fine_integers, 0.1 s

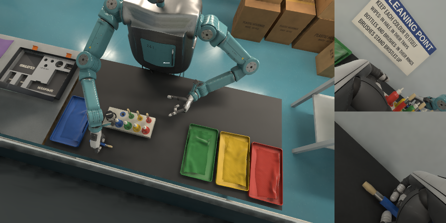R 693 -192 -4, 0 0 -100, 100 -2 0, 13, tips 17 27 106, 17 67 107, 6 43 74. L 413 142 130, 32 -95 0, -95 -32 0, 69, tips 16 12 123, 15 -101 125, 6 -44 74. Base. Camera 803 213 1003, -38 -8 -92, -25 97 2
69296,-19188,-441,22368,22014,22,1259,1720,2744,10643,1731,6658,10739,613,4349,7419,41285,14208,12960,14454,-10373,14394,6944,1558,1183,12313,1536,-10144,12507,640,-4379,7410,0,0,0

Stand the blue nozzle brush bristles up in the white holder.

69184,-19199,-750,22385,22031,-54,703,1774,3138,10641,1731,6158,10739,613,4354,7462,41322,14210,12951,14458,-10373,14391,6981,1562,1199,12347,1539,-10550,12348,642,-4382,7371,10,-7,-1
